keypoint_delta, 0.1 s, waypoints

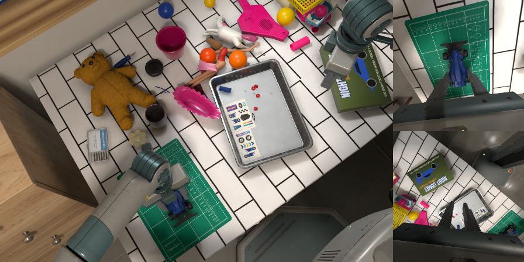R 267 849 418, 0 100 0, -46 0 -89, 27. L -142 1057 148, 8 99 -14, 86 0 51, 56. Camera 1099, -7 94 32, 100 7 0

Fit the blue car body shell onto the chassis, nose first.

R500500500 L500501500493500496507500506
